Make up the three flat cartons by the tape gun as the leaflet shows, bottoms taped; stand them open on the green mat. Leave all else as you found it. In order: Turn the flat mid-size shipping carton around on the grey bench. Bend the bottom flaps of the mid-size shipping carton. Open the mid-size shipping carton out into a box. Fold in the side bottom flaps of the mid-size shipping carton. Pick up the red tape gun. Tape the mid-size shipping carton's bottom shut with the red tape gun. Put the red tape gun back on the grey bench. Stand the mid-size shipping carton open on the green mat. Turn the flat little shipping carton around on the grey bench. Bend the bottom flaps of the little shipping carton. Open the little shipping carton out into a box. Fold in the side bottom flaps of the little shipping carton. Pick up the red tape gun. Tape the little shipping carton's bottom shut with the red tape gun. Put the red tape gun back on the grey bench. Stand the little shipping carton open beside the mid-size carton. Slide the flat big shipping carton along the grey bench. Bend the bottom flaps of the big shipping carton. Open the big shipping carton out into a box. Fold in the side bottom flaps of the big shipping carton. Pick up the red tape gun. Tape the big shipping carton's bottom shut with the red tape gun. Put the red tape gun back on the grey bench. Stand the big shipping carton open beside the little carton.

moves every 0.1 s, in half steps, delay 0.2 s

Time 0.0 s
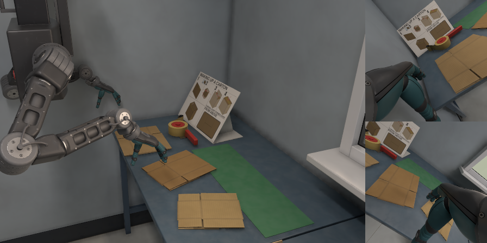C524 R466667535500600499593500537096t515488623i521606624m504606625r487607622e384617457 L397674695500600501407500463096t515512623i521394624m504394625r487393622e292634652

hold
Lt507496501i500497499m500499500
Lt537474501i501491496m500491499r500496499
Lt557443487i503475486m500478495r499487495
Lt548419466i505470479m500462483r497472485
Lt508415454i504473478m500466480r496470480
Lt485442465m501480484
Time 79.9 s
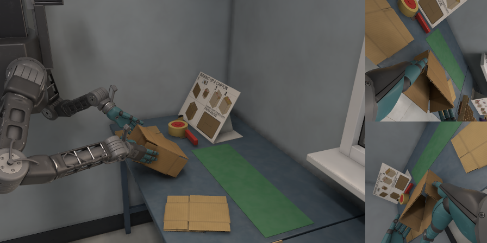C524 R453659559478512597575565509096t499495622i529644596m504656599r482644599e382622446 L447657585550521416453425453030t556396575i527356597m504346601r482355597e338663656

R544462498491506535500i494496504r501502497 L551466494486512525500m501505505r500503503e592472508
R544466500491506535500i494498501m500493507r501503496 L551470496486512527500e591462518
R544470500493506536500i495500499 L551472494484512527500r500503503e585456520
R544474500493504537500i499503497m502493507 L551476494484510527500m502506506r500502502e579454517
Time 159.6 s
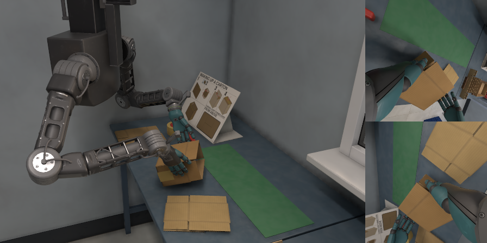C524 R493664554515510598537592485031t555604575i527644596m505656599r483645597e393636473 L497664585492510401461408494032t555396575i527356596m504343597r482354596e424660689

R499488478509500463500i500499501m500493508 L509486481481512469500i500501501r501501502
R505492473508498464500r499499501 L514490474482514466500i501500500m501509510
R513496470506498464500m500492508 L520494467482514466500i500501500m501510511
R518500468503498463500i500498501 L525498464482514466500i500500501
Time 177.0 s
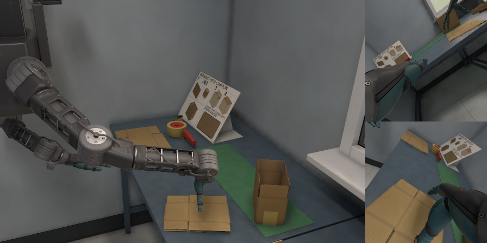C524 R515693509500600491503509600096t516476618i524620618m504643609r483643599e433621478 L400707563527596510410529468030t555396575i526356597m504347602r483355597e298658613

Ri500505496m500504497
R498518498m500503498 L498524498
R493548491i501505496m500503498 L496560497
R492564489500502500500m500503497 L494574497
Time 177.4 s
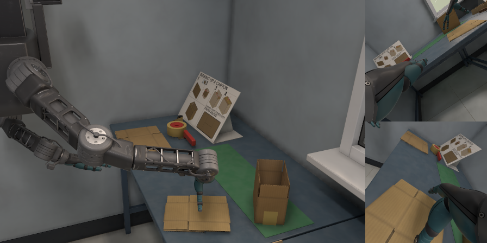C524 R515693509500600491503509600096t516476618i525624615m504649606r482645598e433621478 L400707563527596510410529468030t555396575i526356597m504347602r483355597e298658613

R493560493 L494562497500502500500
R497548495i500505496 L496538497
R498538500498500500500i500505496 L498518498
R492528511498506500500i500505496
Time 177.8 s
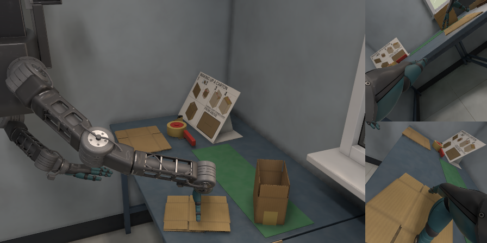C524 R514704507500600491504509600096t516476618i525625614m504653602r482645598e433624482 L399719562527596510410529468030t555396575i526356597m504347602r483355597e301659614

R480526523496516499500i500505496 L500500500
R464524539494524501500i499505496
R454522552494530501500i499505496
R449520557496534501500t501499499i501504495
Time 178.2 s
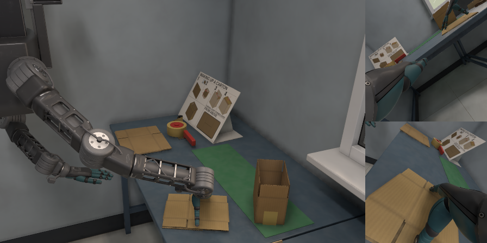C524 R513708509500600492510508599096t516476618i525632609m504653602r482645598e432627482 L399722562527596509410529469030t555396575i526356597m504347602r483355597e302659614

R447518559495534503500t503501500i504504495e466496457
R445518561497534504500t506505502i506504495m501500501e475490464 L495500503
R447516559498534502500t504506503i508504495m501498503e478494472
R445516559498532502500t504506503i508504495m501496505e481496479
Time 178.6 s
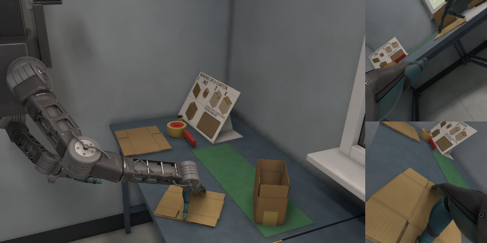C524 R505709519498600491533509594096t514474616i524639603m504654601r482645598e423627471 L399722562527596509410529469030t555396575i526356597m504347602r483355597e302660614

R445516561499532504500
R446516561499532504500t504502502i493504495m501498502
R446516561499534504500t504501502i493504495
R445516561499534504500t504501501i496503496m503498502
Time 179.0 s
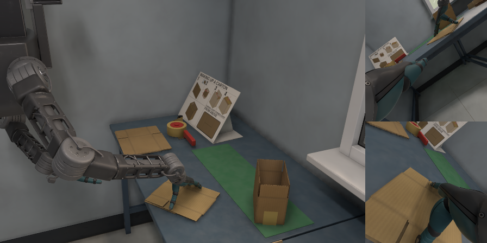C524 R497709531496600492554509583096t514474616i533643598m503655600r482645598e419626466 L399722562527596509410529469030t555396575i526356597m504347602r483355597e302660614

R445516561500532502500t504502501m504496505
R446516561500532502500t504503501m504493507
R446516563500532502500t504505503m504491510
R446516563500534502500
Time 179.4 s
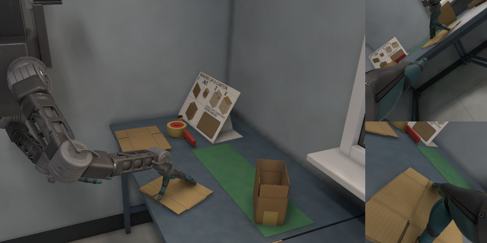C524 R488709543494600493573510568096t513473616i526644596m504656599r482645598e417629466 L399721562527596509410529469030t555396575i526356597m504347602r483355597e302660614

R447516561499534504500
R447516561499532504500
R447516561500532502500
R446516563500532502500
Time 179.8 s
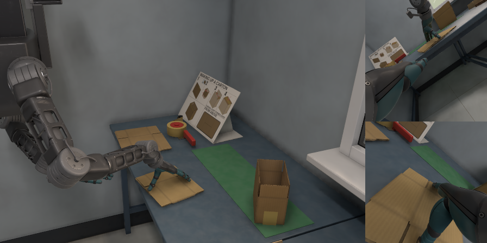C524 R480709555493600495587509548096t511473616i526644596m505655600r482645598e413637472 L399721562527596509410529469030t555396575i526356597m504347602r483355597e302660614

R447516561501532504500
R456516548501526504500
R472516524
hold
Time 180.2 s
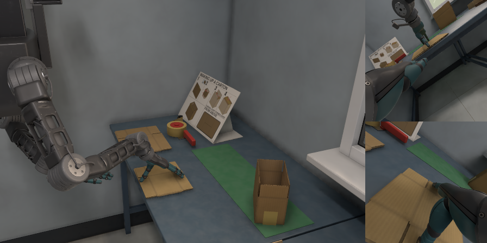C524 R472709567491600498596509527096t511473616i526644596m506655600r482645598e409647482 L399721562527596509410529469030t555396575i526356597m504347602r483355597e302660614

hold
R488516502500500502500
hold
hold
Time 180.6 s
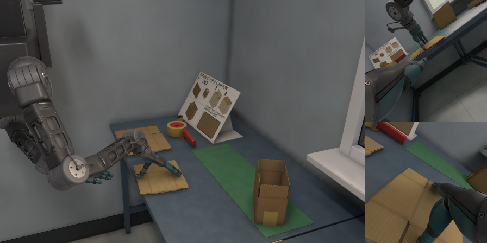C524 R470709569491600498597509521096t511473616i526645596m506655600r482645598e408649484 L399721562527596509410529469030t555396575i526356597m504347602r483355597e302660614

L493502505
hold
hold
hold
R464516487500492502500 L496500501
